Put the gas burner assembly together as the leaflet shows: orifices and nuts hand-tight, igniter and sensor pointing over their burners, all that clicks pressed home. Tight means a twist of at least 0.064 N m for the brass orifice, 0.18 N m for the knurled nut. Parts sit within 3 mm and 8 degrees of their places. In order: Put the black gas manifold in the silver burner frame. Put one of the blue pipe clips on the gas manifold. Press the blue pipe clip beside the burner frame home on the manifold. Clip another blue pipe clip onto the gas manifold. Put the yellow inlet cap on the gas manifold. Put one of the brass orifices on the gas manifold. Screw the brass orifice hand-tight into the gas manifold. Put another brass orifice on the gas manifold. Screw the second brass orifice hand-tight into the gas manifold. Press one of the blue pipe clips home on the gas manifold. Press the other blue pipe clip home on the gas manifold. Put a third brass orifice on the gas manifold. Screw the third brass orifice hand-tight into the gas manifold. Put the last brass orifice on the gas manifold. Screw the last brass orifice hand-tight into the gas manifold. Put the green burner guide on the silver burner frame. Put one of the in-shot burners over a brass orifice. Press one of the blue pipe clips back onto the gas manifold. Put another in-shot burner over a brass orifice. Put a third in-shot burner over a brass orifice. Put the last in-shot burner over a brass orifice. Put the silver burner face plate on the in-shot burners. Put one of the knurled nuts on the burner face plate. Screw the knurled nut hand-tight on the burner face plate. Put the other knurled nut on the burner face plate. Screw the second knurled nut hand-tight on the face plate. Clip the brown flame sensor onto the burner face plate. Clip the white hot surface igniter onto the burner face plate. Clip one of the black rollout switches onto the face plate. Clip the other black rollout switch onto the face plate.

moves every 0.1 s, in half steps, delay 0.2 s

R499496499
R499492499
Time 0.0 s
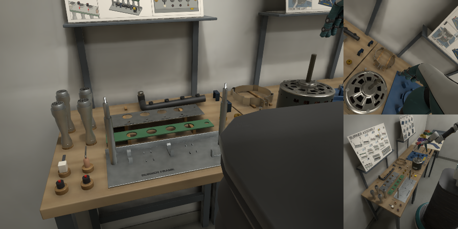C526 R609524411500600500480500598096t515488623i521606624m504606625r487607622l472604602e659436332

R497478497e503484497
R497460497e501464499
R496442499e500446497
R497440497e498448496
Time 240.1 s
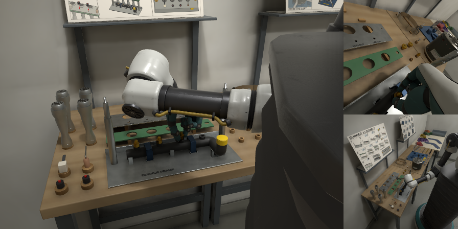C526 R505582388500600500579500561002t515534624i516559624m506544570r491540563l479539557e555535332

Rm500500501
Ri500499500
hold
Rt501501500
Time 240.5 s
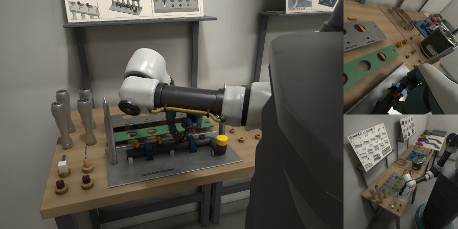C526 R505582388500600499582500557006t516531624i516560624m506544573r491540565l479539558e553534333

R499498499500480500500
R499498499500444500500
R500498497500436500500t498504500i499500501m500500502r499500501l500500501
R501496496501460501500t498502500i499502501
R500498497501508501500t498506498i500498499m500499500r500501500l500500499
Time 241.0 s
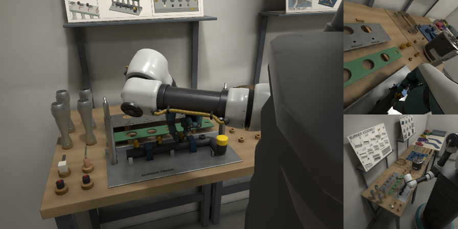C526 R505582389500600499577500564005t517531624i516559624m506544573r491540565l479539558e556535332

R500500497501554499500t499510497i501493498m500500497r500500497l500500497
R500498500501566499500t499508497i501495498m500500498r500500498l500500498
R500496500t499503499i500499500r500500499l501500500
R500496500500492500500t500498500i499503501m500500502r500500502l500500502
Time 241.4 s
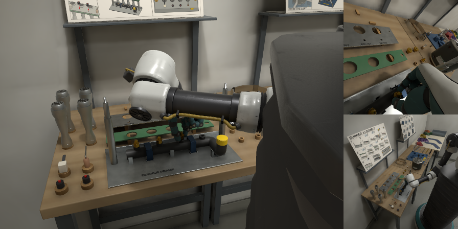C526 R505582388500600500570500571002t516534624i516559624m506544573r490540564l479539558e557535331

R501496499500444500500t501496500i499505501
R503496497500436500500t501503500i500499500
R503496497500460500500t501509498i501493498m500500498r500501499l501500499
R499498499500508500500t501513497i502489497m500500497r500500497l501500497
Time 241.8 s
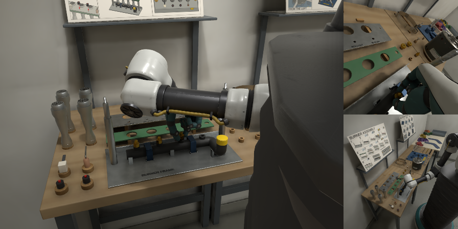C526 R505582389500600500577500564005t514532624i515561625m506544573r490540564l479539558e556535331

R499500499500554500500m500500497r500500497
R497498500500564500500t500506499i500497499m500500499r500500499l500500499
R499496499500540500500t500499500i499501500m500500502r500500502l500500502
R500496500500492500500t502497500i500503500
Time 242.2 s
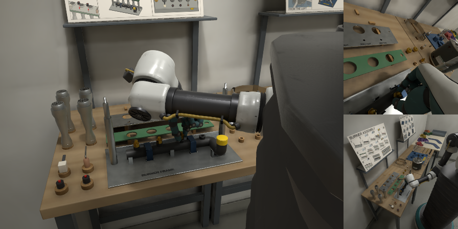C526 R505582388500600500571500571002t515534624i516558624m506544571r490540563l479539556e557535331

R501496499500446500500i500502500
R501496496500436500500t501505499i500498500m500500501r500500502l500500501
R501498496t501511498i501494499m500499499r500501499l500500499
R499498499500508500500t500514496i501490497m500500497r500500497l500500497
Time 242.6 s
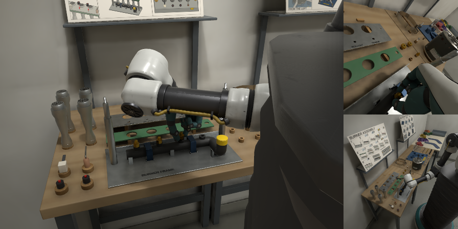C526 R505582389500600499573500569006t515531624i516561625m506544573r490540564l479539558e556535332

R500498500501554499500t500512497m500500497l501501497
R500498500501564499500t500506499i501496499m500500499r500499500l501500500
Rt501499500i500501500m500500502r500500502l500500502
R500496500500492500500t502497500i500503500
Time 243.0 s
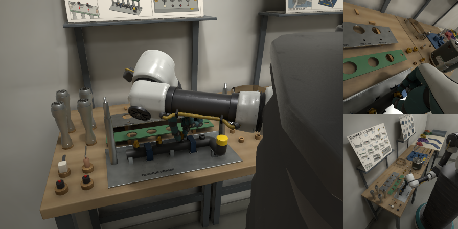C526 R505582388500600499571500570002t515534624i516559624m507544571r490540562l479540556e557535331

R501496499500444500500
R500496497500434500500t500506499i500499500m500500501r500500502l500499502
R501498496t500511498i500494499m500500499r500501499l501500500
R500498497501508501500t500514496i501490497m500500497r500500497l501500497
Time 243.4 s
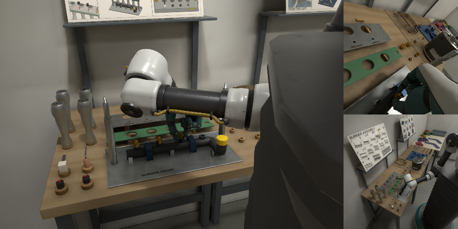C526 R505582389500600500573500569006t516531624i516561624m507544573r490540564l478540558e556535332

R499498499500556500500l501501497
R500498500500566500500t500506498i501496499m500500499r500499500l500499500
Rt500499500i500501500m500500502r500500502l500500502
R501496499500490500500t502497500i500503500l500500502
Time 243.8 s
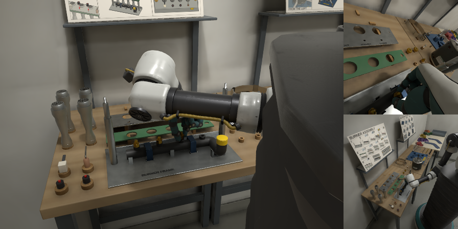C526 R505582388500600500570500571002t516534624i516559624m507544571r490540562l479540556e557535331

R500496497500444500500
R500496497500436500500t501505499i500499500m499499502r500500502l500500502
R500498497500460500500t500510498i501494499m500499499r500501499l500500499
R499498499500508500500t500513497i501490498m500500497r500500497l500500497
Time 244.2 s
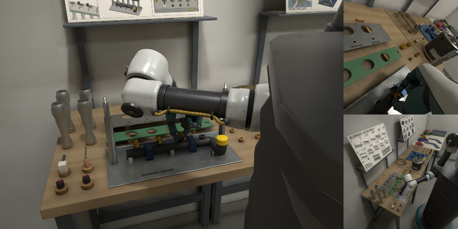C526 R505582389500600500573500569006t516531624i516561624m507544572r491540564l479539558e556535331

R499498499500554500500m500500497
R500498500501564499500t500505499i501496499m500499500r500499500l501500500
R501496499501540499500t501499500i500501500m500500502r500500502l500500502
R501496499500492500500t502498500i500502500m500500502
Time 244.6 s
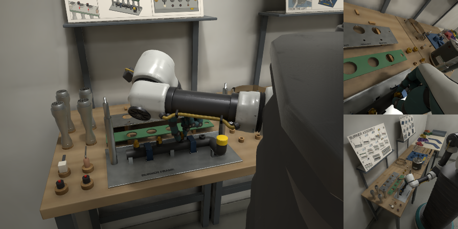C526 R505582388500600499571501571002t515534624i516559625m506544570r491540562l479539556e557535331

R501498499500444500500
R500498497500434500500t500505499i500498500m500500502r499500502l500500502
Rt500510498i500494499m500500499r499501500l501500500
R500496497500508500500t500513496i501490497m500500497r500500497l501500497
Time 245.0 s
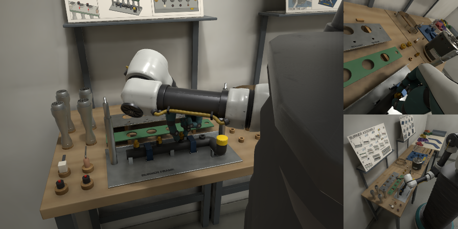C526 R505582389500600500577500564005t516532624i516560625m506543572r491540564l478539558e556535331

R500498500500556500500r500500497l501500497
R500498500500564500500t500506499i501496499m500499500r500500499l501500500
R500496500501540499500t500499500i500501500m500500502r500500502l500500502
R501496499500492500500t502497500i500503500
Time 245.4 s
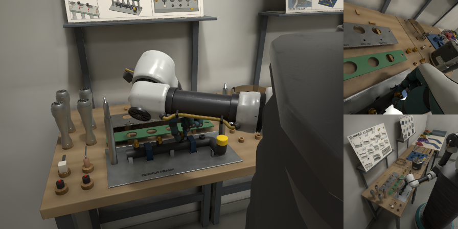C526 R505582388500600499571500571002t516534624i516558625m507543571r490540562l479539556e557535331

R500496497500446500500i499503500r500500502
R501496496500434500500t500506499i500498500m500500502l500500501
R500496497t500511498i501493499m500500499r500501499l500500499
R499498499500508500500t500514497i502489497m500500497r500500497l500500497
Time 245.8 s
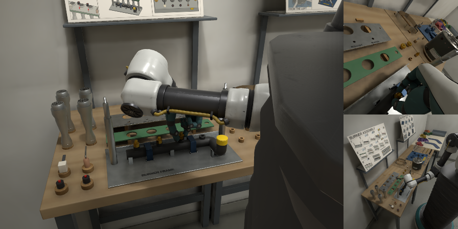C526 R505582389500600500577500563005t516531624i516560625m507543572r490540564l479539558e556535332

R499500499500556500500i501490497r500500497l501500497
R500498500500564500500t499506498i500495498m500499500r500500499l501500500
Rt501499500i500501500m500500502r500500502l500500502
R501498499500492500500t502497500i500503500
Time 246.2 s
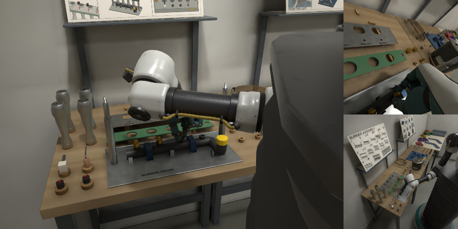C526 R505582388500600500571500571002t516534624i516559625m507543570r490540562l479539556e557535331

R500496497500446500500t502497500
R500496497500436500500t500506499i500498500m500500502r500500502l500500502
R500496497500460500500t500511497i501493498m500500499r500500499l501500500
R499498499501508501500t500514496i501489497m500500497r500500497l501500497
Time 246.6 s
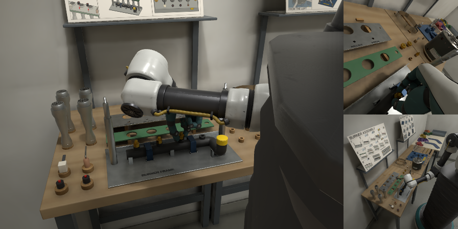C526 R505582389500600499573500568006t516531624i516561625m507543572r490540564l478539558e556535332

R500498500503554500500l501500497
R500498500501564499500t500506499i501496499m500499500r499500500l500501500
Rt501499500i500501500m500500502r500500502l500500502
R501496499499492499500t502497500i500503500
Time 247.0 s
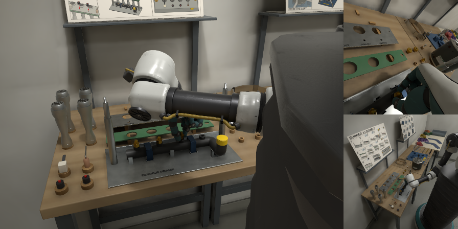C526 R505582388500600500566500575002t516534624i516559625m507544571r490540563l479539557e557535331

R501496499499446501500i500503500
R500496497500436500500t500506499i500498500m499500502r500500502l500500501
Rt500511498i501493499m500500499r500501500l500500499
R500498497501508501500t500514497i501489497m500500497r500500497l500500498
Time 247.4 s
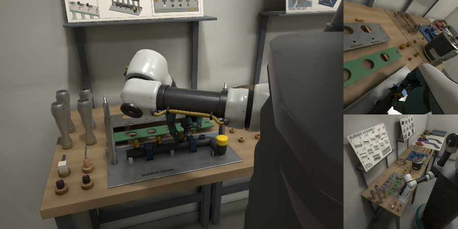C526 R505582389500600499573500568006t516531624i516561625m507543572r490540564l479539558e556535332

R500500497500554500500
R500498500500564500500t499506498i500496498m500499500r500500499
Rt500499500i500501500m500500502r500500502l500500502
R501496499t502497500i500503500l500500502
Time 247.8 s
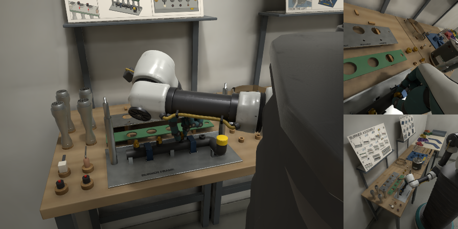C526 R505582388500600500571500570002t516534624i516558625m507544570r490540562l479539556e557535331

Rt502497500r500500502
R500496497m500500501
hold
Ri500501501
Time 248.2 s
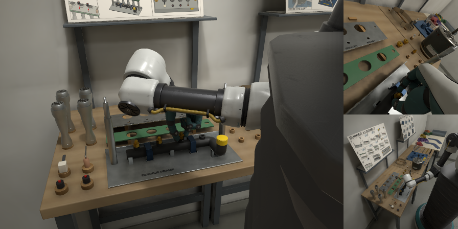C526 R505582388500600500582500557006t516531625i516561625m507544572r490540564l478539558e553534333

R499498499500494500500i499502501m500500501r500500501l500500501
R499498499500462500500t499500500
R500498497500434500500t499505500i500496500l501500501
R501496496500446500500t499505499i500495499
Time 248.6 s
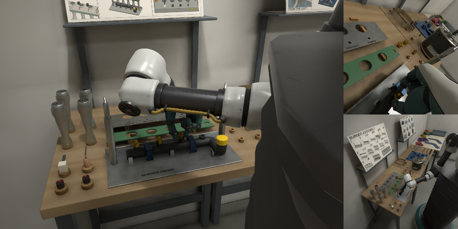C526 R505582389500600500580500560008t516530624i516563626m507543573r490540565l478539559e553534333

R501496499501482501500t499504500i500496500
R500498500501534501500t500503499i501496499
R500498500501566499500t500504499m500500499r500500499l500500499
R499498499500556497500t500502499i500499499m500500499r500500499l500500499
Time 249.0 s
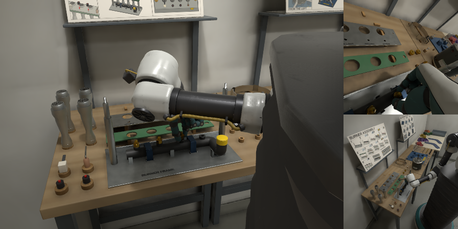C526 R505582388500600500562500579004t515532625i515560626m507543574r491540566l479539559e560535330

R499496499500518500500t500499500i499503500m500500501r500500501l500500501
R500496497500466500500t501497500i499504500m500500501r500500501l500500501
R501496499500434500500t501502500i500499500
R503498497500444500500t501507498i501493498m500500499r500500499l500500499
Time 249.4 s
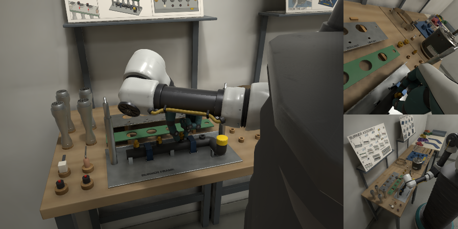C526 R505582388500600500581500558004t514532624i516560625m507543573r491540565l479539559e553534333

R501498499500482500500t501512497i502489497m500500497r500500497l500500497
R499498499500534500500t500512497i502490497
R499498499501566499500t500509498i501493498
R499496499501554499500t500502499i500498499m500500501r500500501l500500501
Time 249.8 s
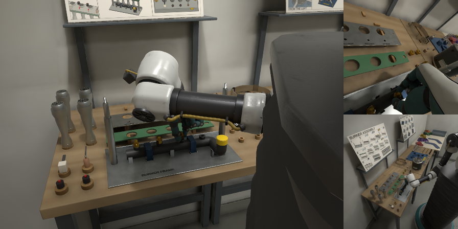C526 R505582388500600499562500578003t516533624i516558625m507544572r491540564l479539558e560535330

R499496499500518500500t501498500i499502500m500500502r500500502l500500502
R500496497499466501500t502497500i499503500
R500496497500434500500t501502500i500501500m499500502r499500502l500500502
R503498497500444500500t500507499i501495499m499500500r499500500l501500500
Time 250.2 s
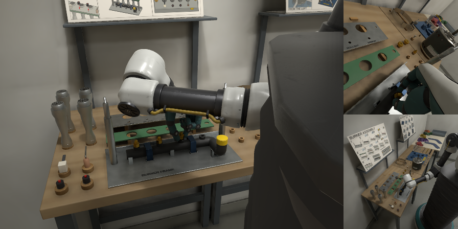C526 R505582389500600500580500560005t515532624i516560625m507544573r491540565l479539558e553534333

R501498499500482500500t500511497i501491497m500500497r500500497l500500497
R500498500501534501500t500512497i501490497l501500497
R499498499501566499500t500509497i501493498r500500498l501500499
R499496499501556499500t500502500i500499500m500500501r500500501l500500501
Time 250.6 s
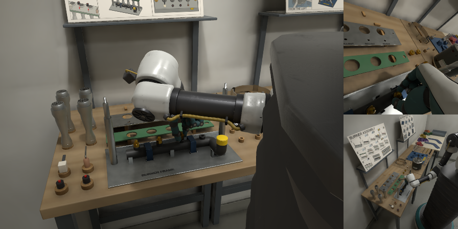C526 R505582388500600499562501579003t516533624i516559624m506544572r490540564l479539557e560535330

R500496497500518500500t501498500i500502500m499500502r500500502l500500502
R501496499500466500500t502497500i500503500
R501496499500434500500t501503499i500501500m500500502r500500502l500500502
R500498497500446500500t500508498i500495499m501500500r500501500l500500501
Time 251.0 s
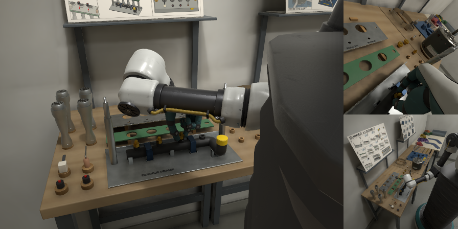C526 R505582389500600500580500560005t515532624i516560625m506544573r490540564l479539558e553534333

R500498497500482500500t500512497i501491498m500500497r500500497l500500497
R499498499500532500500t500513497i501490497l501500497
R500498500500564500500t500509498i501493498m500500498r500500498l501500499
R500498500501554499500t500503499i500498499m500500501r500500501l500500502
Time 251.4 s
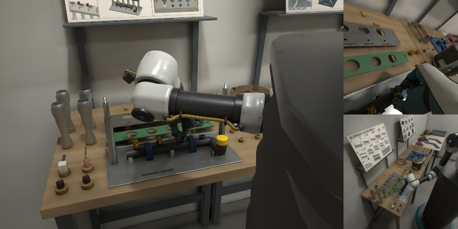C526 R505582388500600500562500578002t516534624i516559625m506544572r490540563l479539557e560535330

R501496499501518499500t501498500i500502500m500500502r500500502
R500496497500466500500t502498500m500500502
R500496497499434501500t501502500m500499502r500500502l500500501
R500498497500446500500t500507498i500496499m500499500r500500501
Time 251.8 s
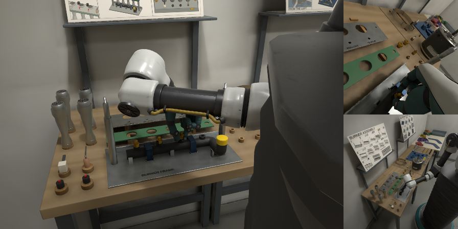C526 R505582389501600500580500560005t515532624i516560625m506544572r490540564l479539558e553534333

R501498499500482500500t500511497i501492498m500500497r500500497l501500497
R499498499500534500500t500511497i501492498m500500497l501500497
R500498500500566500500t500508498i501494498r500500498l501500499
R499496499501556499500t500503499i500499499m500500501r500500502l500500501
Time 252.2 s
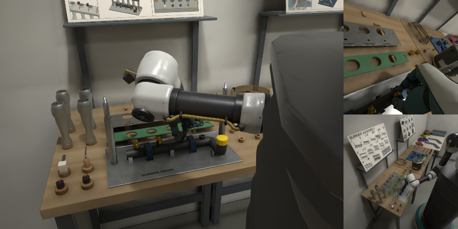C526 R505582388500600499562500579003t516534624i516559625m506544572r491540563l479539557e560535330

R501496499501518499500t501498500i500502500m500500502l500500502
R501496499500466500500r500500502
R501496499500434500500t500502500i499502501m500500502r499500502l500500502
R501498496500444500500t500507499i500497500m500500499r499501500l500500499
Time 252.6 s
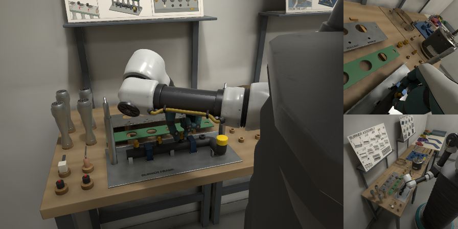C526 R505582389501600500580500560004t515532624i516560624m506544573r491540564l479539558e553534333

R500498497500482500500t500508498i501496499m500500497r500500497l500500497
R499498499500534500500t500508498i501495498r500500497
R500498500500566500500t499506498
R500496500501556499500t500502500i500499500m500500501r500500501l500500501
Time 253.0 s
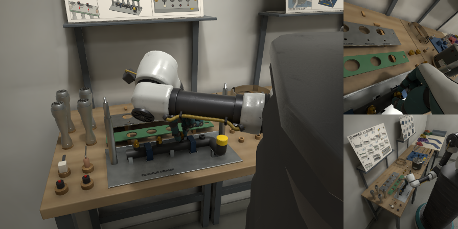C526 R505582388500600499562500578003t517534624i516560625m506544571r490540563l479539557e560535330

R500496500501518499500t501498500i499502500m500500502r500500502
R501496499500466500500t502497500i499503500l500500502
R500496497499434501500t500503499i499501500m500500503r500500503l501500503
R501498496500444500500t500508498i501496499m499500500r500501500l501500501
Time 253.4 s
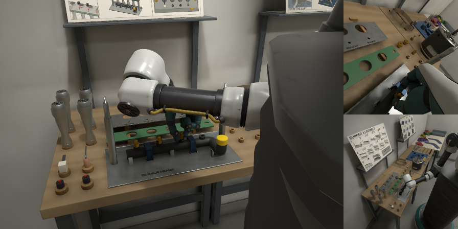C526 R505582389501600500580499560005t515532624i516560624m507544572r490540564l478539557e553534333

R500498497501480501500t500509498i501494499m500500497r500501498l501500498
R500498497501534501500t500509498i501494499r500500497
R500498500500566500500t499507498i500496499
R500498500500556497500t500502499i500499499m500500501r500500501l500500501
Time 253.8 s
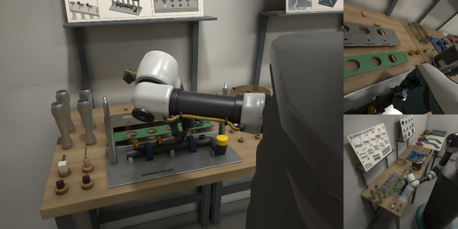C526 R505582388500600500562500579003t517534624i516560624m506544571r490541563l479539557e560535329

R500496500500518497500t501498500i500501500m500500502
R501496499500466500500t502499500
R500496497499434501500t500501500i499503501m500500503r500500502l500500502
R501498496500444500500t500506499i500498500m500499500r500500501l500500501
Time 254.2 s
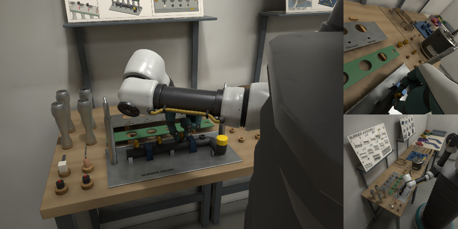C526 R505582389501600500580500560005t515532624i516560624m507544572r490540564l479539558e553534333

R500498497501480501500t499507498i500496499m500500497r500500497l500500498
R499498499501534501500t500508498i501495498m500500497r500500497l501500497
R500498500500566500500t500506499i501496499l501500499
R500496500501554499500t500501500i500499500m500499501r500500502l500500501
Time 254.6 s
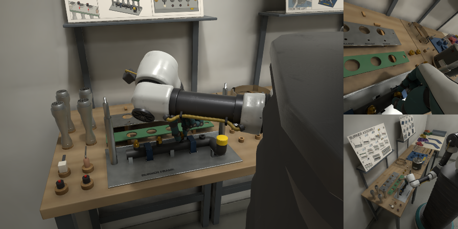C526 R505582388500600500562500579003t516534624i516560625m507544571r490540563l479539557e560535329

R500496500501518499500t501498500i499502500m500500502
R501496499500468500500i499503500m500500502l500500502
R500496497500434500500t500502500i500501501m499500503r500500502l500500502
R501496496500444500500t500507499i501496500m499500500r499500500l501500500
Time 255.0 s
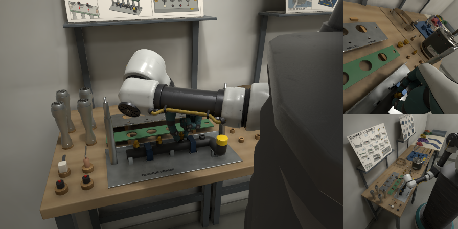C526 R505582389500600500580500560005t516532624i516560625m507543572r490540564l479539558e554534333

R500498497500482500500t500508498i501494498m500500497r500500497l500500497
R500498500500534500500t500509498i501494498r500500497l501500497
R500498500500566500500t499506498l501500499
R500496500501556499500t500502499i500499500m500500501r500500501l500500501
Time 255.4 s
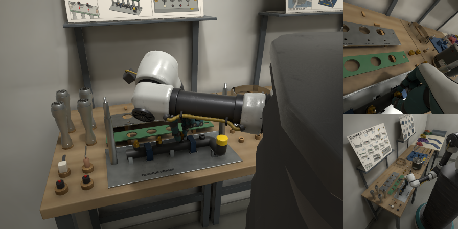C526 R505582388500600500562500578002t517534624i516560625m506544571r490540563l479539557e560535329

Rt501498500i500502501m499500502r500500502l500500502
R501496499500502500500t502497500i499504500
Rm500500501
Ri500502500
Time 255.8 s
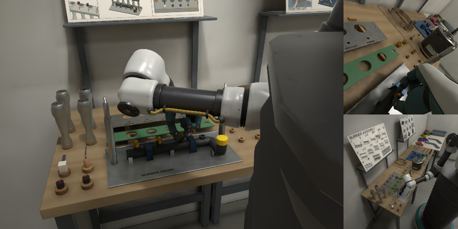C526 R505582388501600500582499557004t515532624i516560625m506543572r490540563l479539557e553534333

hold
hold
R499498499500464500500
R499498499500434500500t498504500i499497500m500500502r500500502l500500501
R501498496500442500500
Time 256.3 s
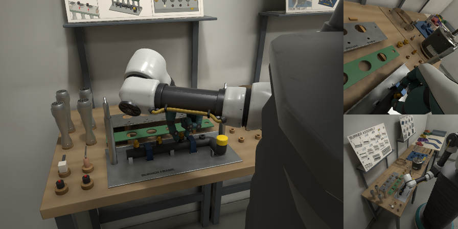C526 R505582389500600500582500558007t516530624i516563625m506543573r490540564l479539558e554534333

R501498496500482500500t499504500i500497500l500500501
R500498497500534500500t500503499m500500499
R500498500501566499500t500505498i501497498m500500498r500500499l500500499
R500496500501554499500t500503499i500498499m500500499
